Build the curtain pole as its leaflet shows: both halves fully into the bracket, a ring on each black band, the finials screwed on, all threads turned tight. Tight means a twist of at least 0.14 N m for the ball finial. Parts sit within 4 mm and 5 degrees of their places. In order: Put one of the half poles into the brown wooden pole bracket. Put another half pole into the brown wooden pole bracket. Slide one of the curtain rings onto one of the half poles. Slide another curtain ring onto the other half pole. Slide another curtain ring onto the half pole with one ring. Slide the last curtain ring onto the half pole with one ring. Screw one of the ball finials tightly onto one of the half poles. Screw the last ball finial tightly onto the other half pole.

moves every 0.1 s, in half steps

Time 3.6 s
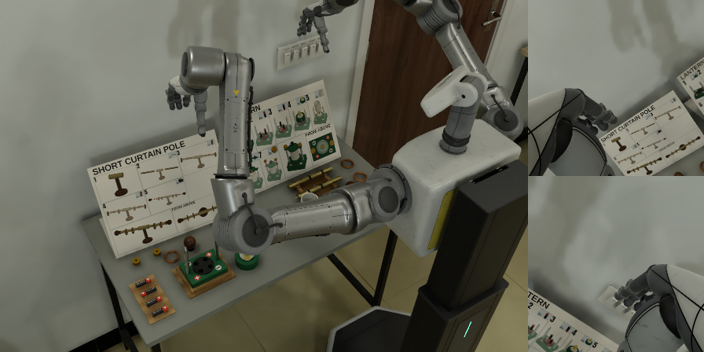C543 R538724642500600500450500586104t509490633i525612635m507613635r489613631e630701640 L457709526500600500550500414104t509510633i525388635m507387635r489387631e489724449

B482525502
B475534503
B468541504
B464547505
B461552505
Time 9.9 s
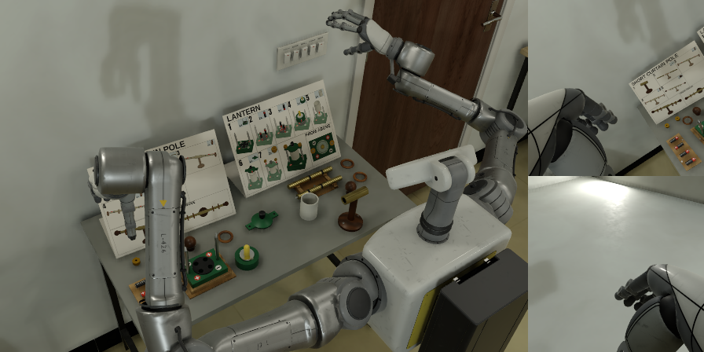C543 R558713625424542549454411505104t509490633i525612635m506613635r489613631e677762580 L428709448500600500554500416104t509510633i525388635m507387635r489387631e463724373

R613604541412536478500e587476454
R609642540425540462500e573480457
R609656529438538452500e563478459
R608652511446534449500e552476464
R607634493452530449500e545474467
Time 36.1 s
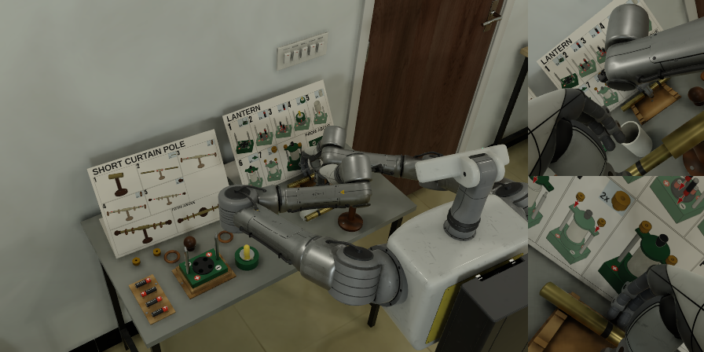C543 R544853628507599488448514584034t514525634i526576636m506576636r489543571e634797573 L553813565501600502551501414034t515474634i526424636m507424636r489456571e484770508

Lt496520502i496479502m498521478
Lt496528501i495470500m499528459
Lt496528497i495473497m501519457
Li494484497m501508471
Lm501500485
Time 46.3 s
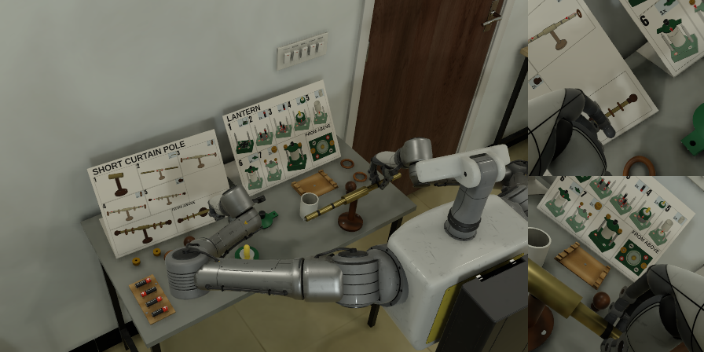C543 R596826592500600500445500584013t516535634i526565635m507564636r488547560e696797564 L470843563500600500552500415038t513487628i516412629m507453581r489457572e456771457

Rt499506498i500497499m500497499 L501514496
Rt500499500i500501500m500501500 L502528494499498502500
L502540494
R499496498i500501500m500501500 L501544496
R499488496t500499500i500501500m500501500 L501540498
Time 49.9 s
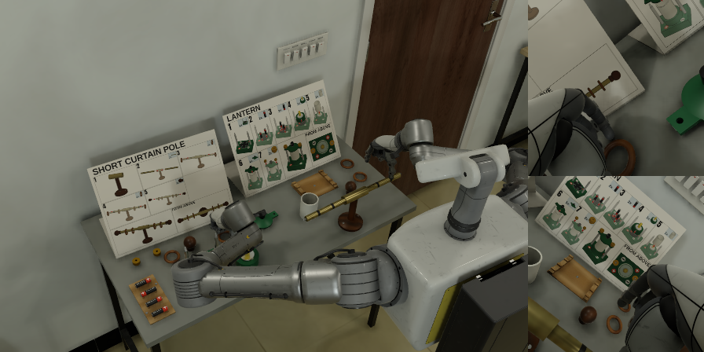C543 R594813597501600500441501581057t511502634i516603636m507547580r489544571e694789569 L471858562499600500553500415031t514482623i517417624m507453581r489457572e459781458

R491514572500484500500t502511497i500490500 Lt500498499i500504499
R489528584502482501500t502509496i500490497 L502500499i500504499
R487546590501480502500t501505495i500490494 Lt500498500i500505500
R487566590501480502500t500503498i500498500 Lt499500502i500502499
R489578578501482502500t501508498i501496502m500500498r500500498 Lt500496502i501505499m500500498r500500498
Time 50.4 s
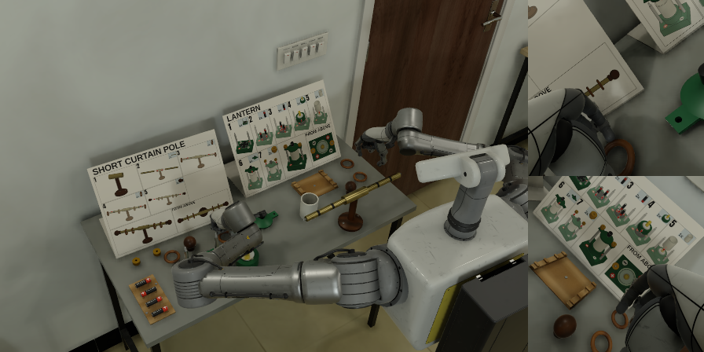C543 R591825619501600499428502570040t513513629i516591633m507547580r489544571e691789571 L471858562499600500553500415029t514482623i517421624m507453581r489457572e459781458

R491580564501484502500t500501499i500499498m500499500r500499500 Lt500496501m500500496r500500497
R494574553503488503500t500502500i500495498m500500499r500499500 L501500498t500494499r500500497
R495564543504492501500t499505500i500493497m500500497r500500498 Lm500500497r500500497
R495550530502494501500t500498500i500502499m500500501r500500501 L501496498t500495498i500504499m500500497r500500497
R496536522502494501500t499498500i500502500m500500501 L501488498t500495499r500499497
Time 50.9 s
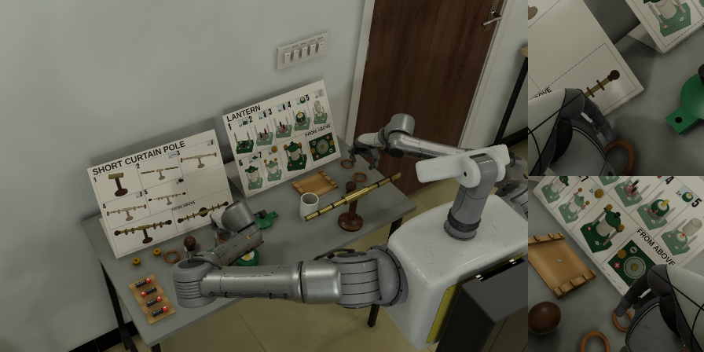C543 R589841631501600499422501563033t514517629i517586631m507547579r489543570e685794571 L471858562499600500553500415026t515480623i517422623m507453575r489457567e459781458

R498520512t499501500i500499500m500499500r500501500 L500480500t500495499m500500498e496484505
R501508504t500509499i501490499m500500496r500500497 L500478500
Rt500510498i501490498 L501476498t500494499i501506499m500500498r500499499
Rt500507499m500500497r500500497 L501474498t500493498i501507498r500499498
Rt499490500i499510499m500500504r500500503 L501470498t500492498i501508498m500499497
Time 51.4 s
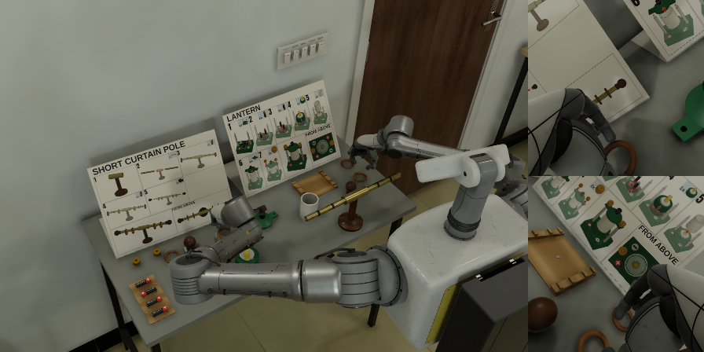C543 R589843633500600500421500562021t515525628i517577630m507547576r489543567e684795571 L471852562499600500553501415026t515480623i517422624m507453573r489455564e458777458

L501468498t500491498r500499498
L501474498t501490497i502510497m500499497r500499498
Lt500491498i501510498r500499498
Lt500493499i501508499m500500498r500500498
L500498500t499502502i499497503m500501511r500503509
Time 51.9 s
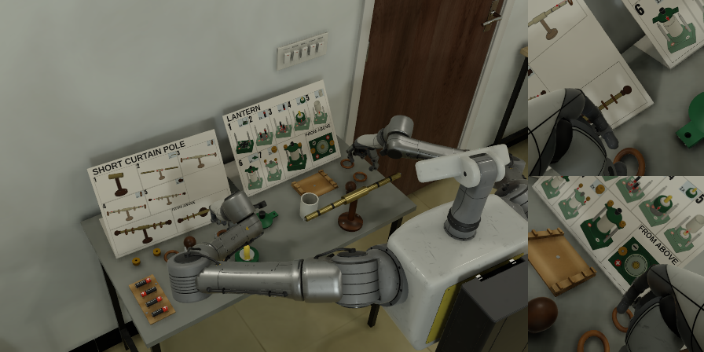C543 R589843633500600500421500562039t513513628i516589629m507547580r489543571e684795571 L471848562499600500553500415008t517468620i519436621m507452569r489454562e457775458

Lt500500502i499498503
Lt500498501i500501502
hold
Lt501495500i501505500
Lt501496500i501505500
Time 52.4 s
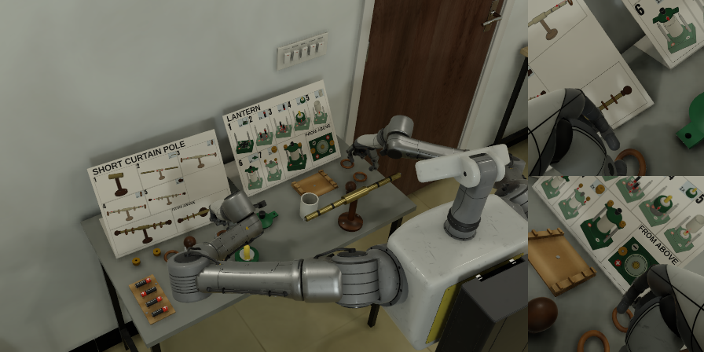C543 R589843633500600500421500562039t513513628i516589629m507547580r489543571e684795571 L471848562499600500553500415005t517466622i519436624m507453580r489457571e457775458

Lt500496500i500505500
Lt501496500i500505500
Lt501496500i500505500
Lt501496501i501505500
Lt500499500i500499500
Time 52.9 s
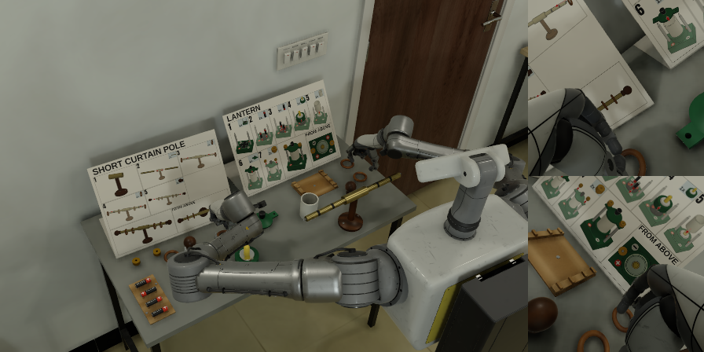C543 R589843633500600500421500562039t513513628i516589629m507547580r489543571e684795571 L471848562499600500553500415000t518460622i520443624m507453580r489457571e457775458

L501490498t499504500i499492500
L501480498t499508500i498488500
L501470498t498510500i498487500
L502468499t498511500i498488500
L500478500t498511500i498489500
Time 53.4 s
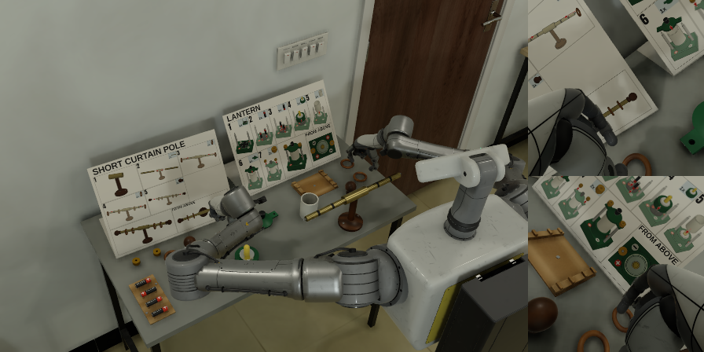C543 R589843633500600500421500562039t513513628i516589629m507547580r489543571e684795571 L471843562499600500553501415016t516471622i517426624m507453581r489457571e456772457

L494494500t498511500i499489500
L494502500501500498500t498511503i499489503
Lt498511505i500490505
Li500494505
Lt499505502
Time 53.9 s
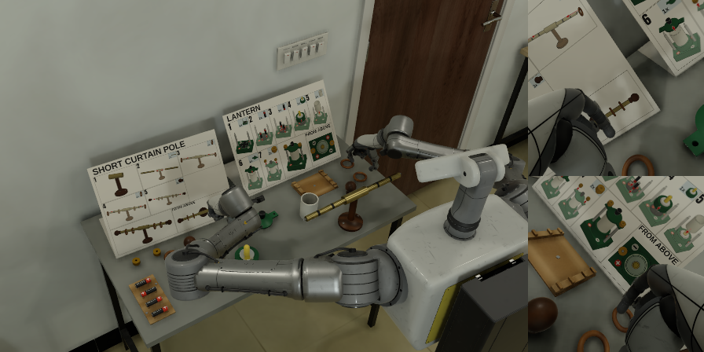C543 R589843633500600500421500562039t513513628i516589629m507547580r489543571e684795571 L470843563500600500553500415038t513487627i516412629m507453581r489457571e456772457

hold
L501510496t500502500
L501524496t500499501
L501538498t500499501
L502542499
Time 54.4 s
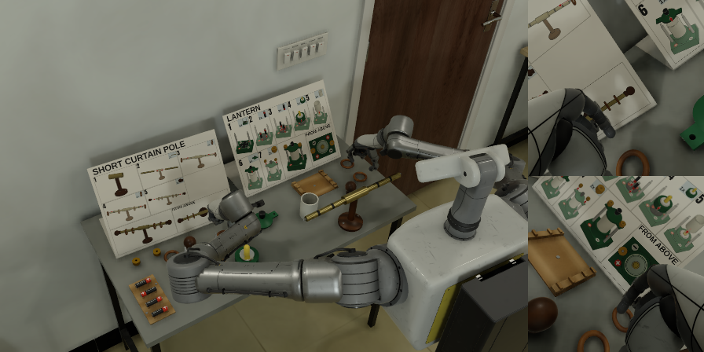C543 R589843633500600500421500562039t513513628i516589629m507547580r489543571e684795571 L469849562500600500553500415038t513487628i516412630m507453581r489457571e457775457

L502542499
L501534498
L501526498e505512510
L502518499e504508507
L501510498
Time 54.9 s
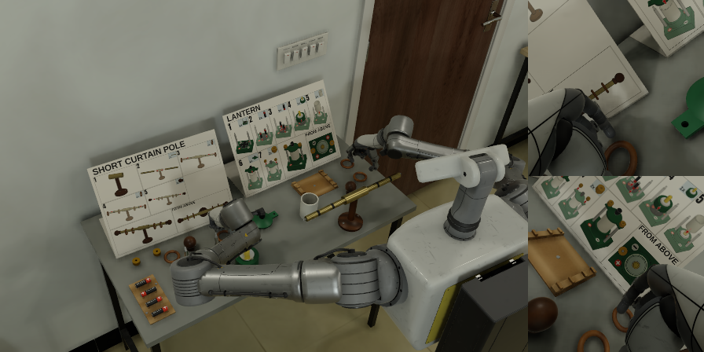C543 R589843633500600500421500562039t513513628i516589629m507547580r489543571e684795571 L470857562500600500553500415038t513487628i516412630m507453581r489457571e458779458

hold
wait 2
L501500498t501498497i500502497
L501504498t501495495i500504495
L502506499t501496495i500504495
L502506499t501497497i500505497
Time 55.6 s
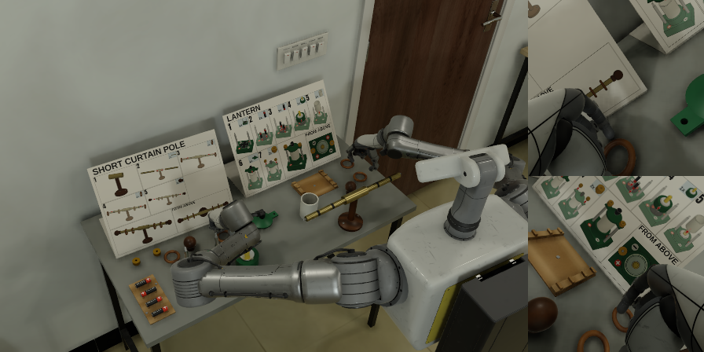C543 R589843633500600500421500562039t513513628i516589629m507547580r489543571e684795571 L470858562500600500553500415032t514483624i517416625m507453581r489457571e459781458

Lt500498498i500505498
Li500505499
Lt500499501i500499500
Lt499498503i500502500m500500499
Lt500496503m500500497r500499497
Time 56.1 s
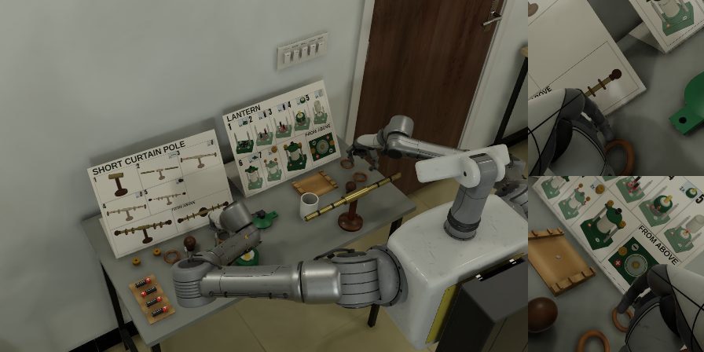C543 R589843633500600500421500562039t513513628i516589629m507547580r489543571e684795571 L470858562500600500553500415030t514482623i516419624m507453580r489457571e459781458

Lt500496500i501506498m500500496r500500497
Lt501495498r500500497
Lm500500497r500500497
L501492498t500495498i500503500m500500497
L501484498t500495499r500499498
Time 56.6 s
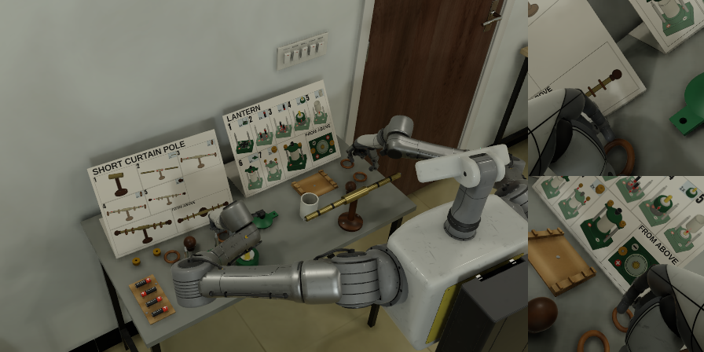C543 R589843633500600500421500562039t513513628i516589629m507547580r489543571e684795571 L470858562500600500553500415027t515480623i517421623m507453575r489456566e459781458

L501478498t500496499i500504500
L501476498t500495498i501505499m500500499
L501474498t500494498i501506498m500500498r500500499
L501472498t500492498i501508498r500499498
L502470499t500491499i501509498m500500497r500499497
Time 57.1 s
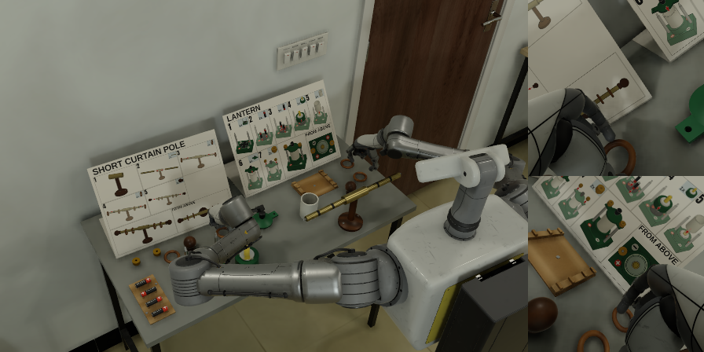C543 R589843633500600500421500562039t513513628i516589629m507547580r489543571e684795571 L470852562500600500553500415026t515480622i517421623m507453572r489455565e457777457

L502470499t500490498i501510497
L501480498t501490498i502511497m500499497r500499498
Lt501489498r500499498
Lt501489498m500499498
Lt500489498
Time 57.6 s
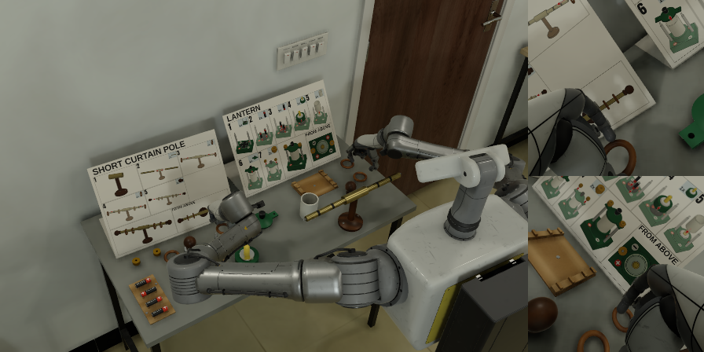C543 R589843633500600500421500562039t513513628i516589629m507547580r489543571e684795571 L470848562500600500553500415027t515479622i517421624m507451568r489453561e457775457

L502498499t501489498r500500499
L509494497503498497500t501489498
L517490493505496489500t501489498
L526486489509492484500t501490498
L536482486513488479500
L543480482514486475500e497504474
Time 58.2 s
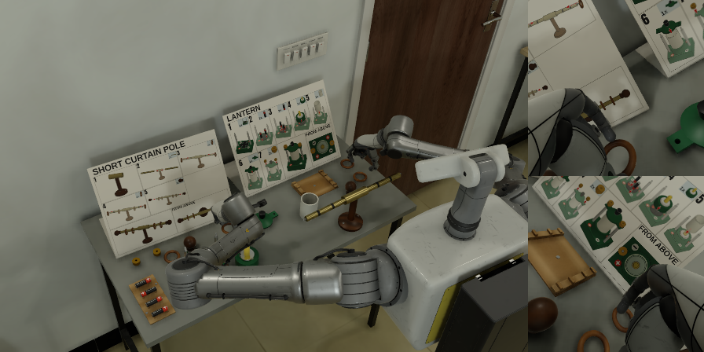C543 R589843633500600500421500562039t513513628i516589629m507547580r489543571e684795571 L475846561510599507557499418027t515479623i518421624m507451568r489453560e456776453

L546478480515486471500
L549476482514486469500
L549478482514484467500
L551478482512484466500
L552478480512486466500
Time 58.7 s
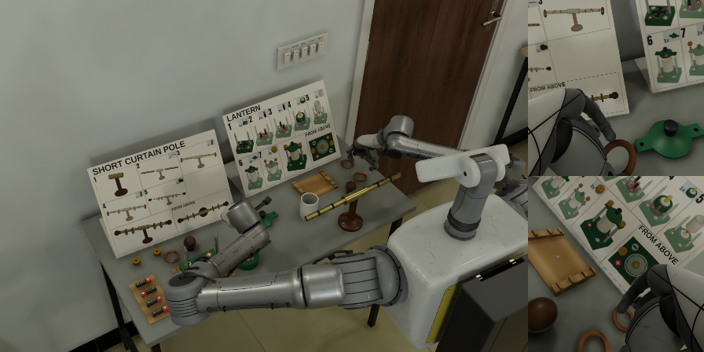C543 R589843633500600500421500562039t513513628i516589629m507547580r489543571e684795571 L488840557535591521567492426027t515479623i518421624m507451568r489453560e456779444

L552478480510486466500
L552478480510486466500
L551480482509486465500e505516476
L551480482509486465500e505516476
L551480482506486466500
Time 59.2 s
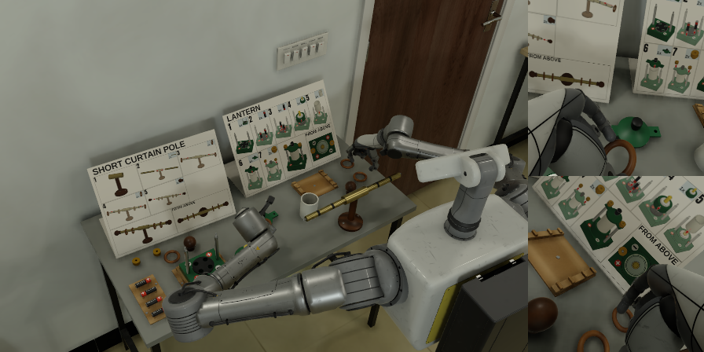C543 R589843633500600500421500562039t513513628i516589629m507547580r489543571e684795571 L502834553557575535571476434027t515479623i518421624m507451568r489453560e457783436

L552480480507488464500
L552480480507488464500
L552480480505488464500
L551480482502490465500
L548484485501490469500
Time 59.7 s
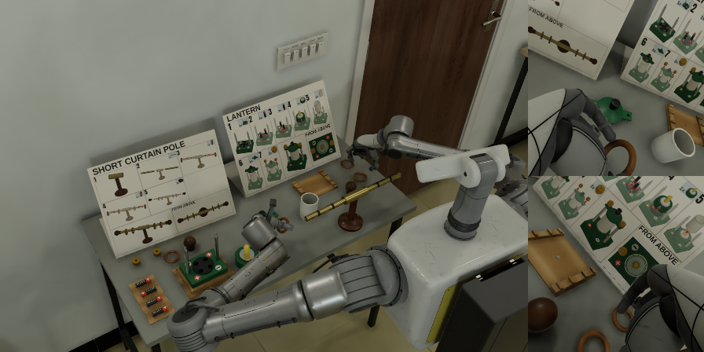C543 R589843633500600500421500562039t513513628i516589629m507547580r489543571e684795571 L516828548572553544568457441027t515479623i518421624m507451568r489453560e460790430

L549490496501492475500
L550496507501496482500
L542500513
L531502514
L519502508
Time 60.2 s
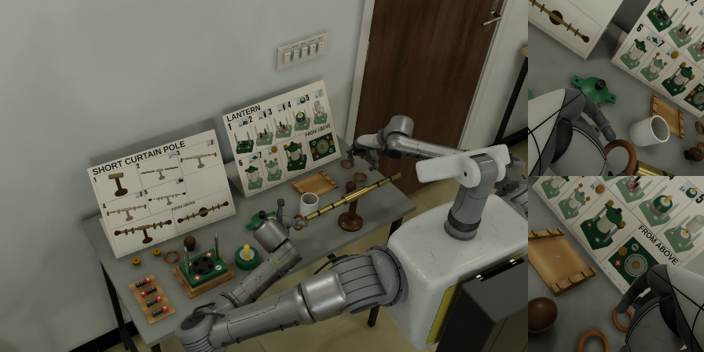C543 R589843633500600500421500562039t513513628i516589629m507547580r489543571e684795571 L527827550577543547564448443027t515479623i518421624m507451568r489453560e464799433

hold
hold
hold
hold
L507498504e500502513
L516498509e504508520
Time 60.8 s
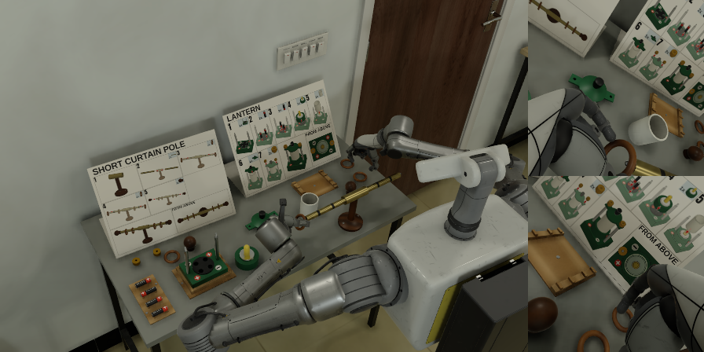C543 R589843633500600500421500562039t513513628i516589629m507547580r489543571e684795571 L528828551577543547564448443027t515479623i518421624m507451568r489453560e465800434

L524498511e507514525
L528498513e510518528
L527498514e512520531
L525498514e512518529
L522500511e511516524
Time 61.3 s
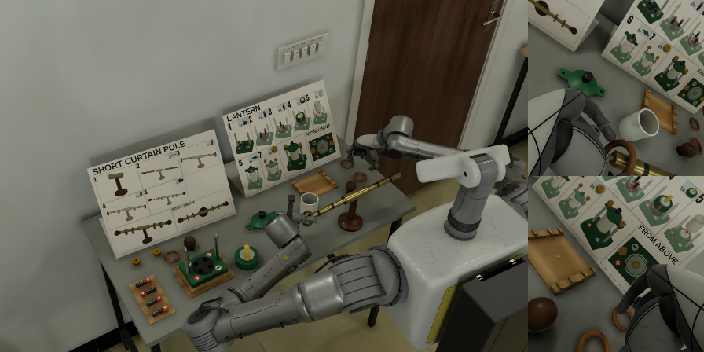C543 R589843633500600500421500562039t513513628i516589629m507547580r489543571e684795571 L534828554577543547564448443027t515479623i518421624m507451568r489453560e467805440

L517502507e509512517
Le505506510
L504498499
hold
hold
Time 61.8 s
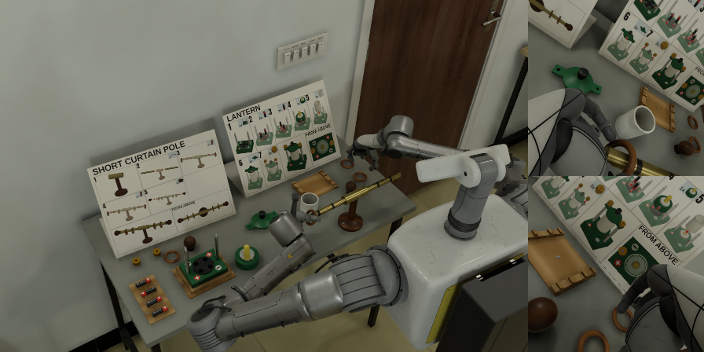C543 R589843633500600500421500562039t513513628i516589629m507547580r489543571e684795571 L537828556577543547564448443027t515479623i518421624m507451568r489453560e469806442

Lt502492499i501509498
Lt501497500i500503499
Lt500501500i500499500
hold
Lt500501500i500498500
Lt499503501i499496500m500501503r500501503
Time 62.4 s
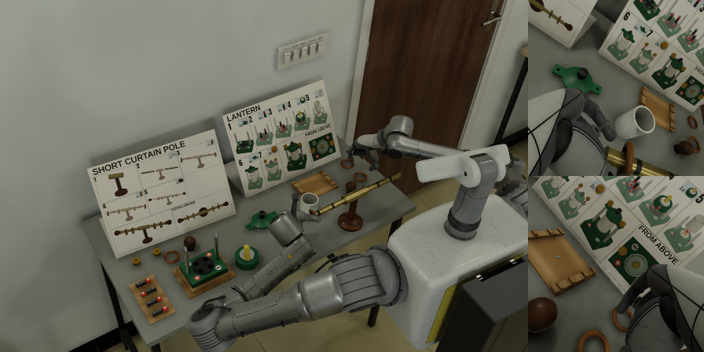C543 R589843633500600500421500562039t513513628i516589629m507547580r489543571e684795571 L537828556577543547564448443028t515480623i517421624m507451568r489453560e469806442

Lt498506505i499493504m500500506r500501506
Lt498508507i499492506m500500506r500501506
Lt498508505i499493506m500500507r500501506
Lt499503502i500497503m500501505r500501505
Lm500501505r500502504
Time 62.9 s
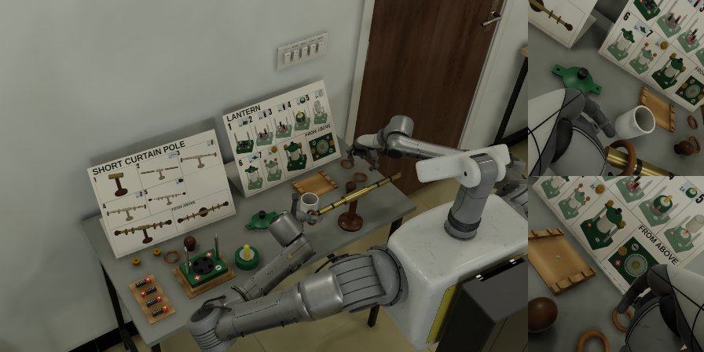C543 R589843633500600500421500562039t513513628i516589629m507547580r489543571e684795571 L537828556577543547564448443042t512490629i516410630m507452577r489455569e469806442

hold
Lt500499500r500501501
Lm500500502r500500501
L501500498
L495498494m500500502
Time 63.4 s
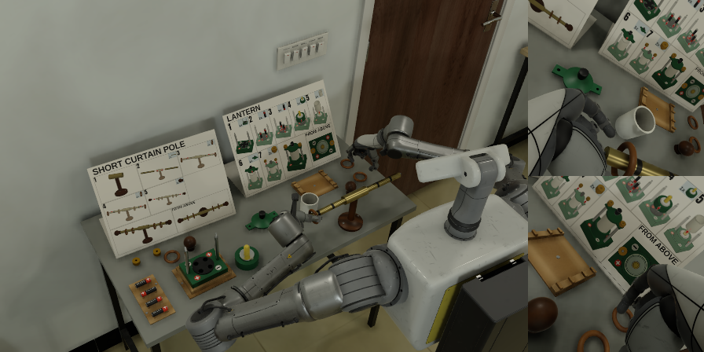C543 R589843633500600500421500562039t513513628i516589629m507547580r489543571e684795571 L537828556577543547564448443040t513488630i516411630m507453580r489457571e469806442

L488498490
L485496489
L486496490m500500499
L492496493
hold
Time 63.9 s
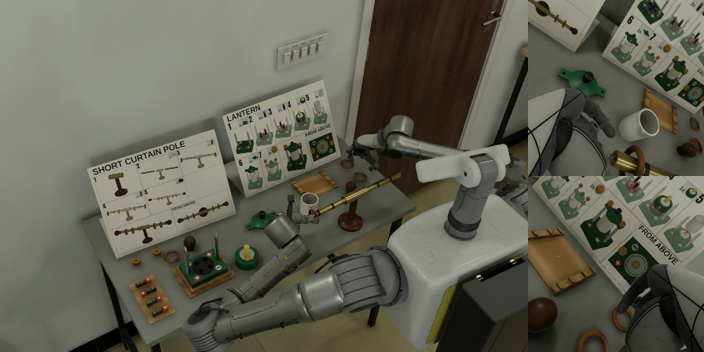C543 R589843633500600500421500562039t513513628i516589629m507547580r489543571e684795571 L534827554577543547564448443040t513488630i516411630m507453581r489457571e467804439

hold
L501500498
hold
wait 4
L501498498500500506500t501497497i500503497
L501498496500502513500t502494493i500507493
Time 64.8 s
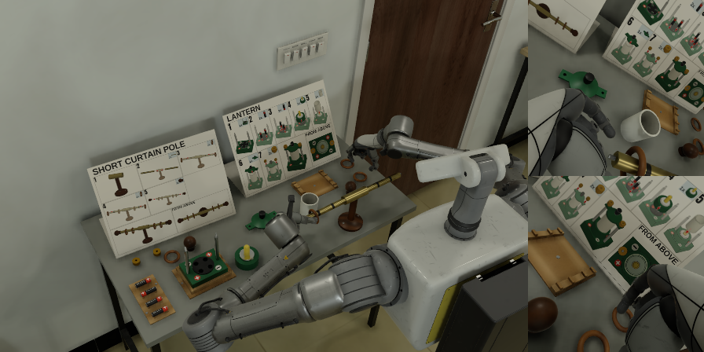C543 R589843633500600500421500562039t513513628i516589629m507547580r489543571e684795571 L533828554576545547565450443037t513486628i516413629m507453580r489457571e467804439

L501498498500506521500t502491493i500509493
L502498499498510527500t502490495i501510496e488478532
L502496499496512532500i501510499
L502496499497514539500t501495500i501505500
L504496499495516544500i500504500
